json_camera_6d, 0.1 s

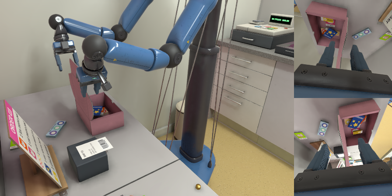R -379 -151 1083, 26 97 3, 85 -24 46, 71. L -217 -26 846, -27 57 78, -85 24 -47, 40. Base. Camera 608, 0 -89 -46
{"right": {"position": [-0.379, -0.151, 1.083], "rotation": [-0.454, 0.096, 0.886, 0.854, -0.238, 0.463], "gripper": 0.071}, "left": {"position": [-0.217, -0.026, 0.846], "rotation": [0.451, 0.787, -0.421, -0.852, 0.239, -0.465], "gripper": 0.040}, "base": [0.000, 0.000, 0.000]}

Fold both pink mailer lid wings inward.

{"right": {"position": [-0.374, -0.136, 1.082], "rotation": [-0.477, 0.005, 0.879, 0.854, -0.235, 0.465], "gripper": 0.040}, "left": {"position": [-0.223, -0.019, 0.860], "rotation": [0.468, 0.727, -0.502, -0.857, 0.235, -0.459], "gripper": 0.040}, "base": [0.000, 0.000, 0.000]}
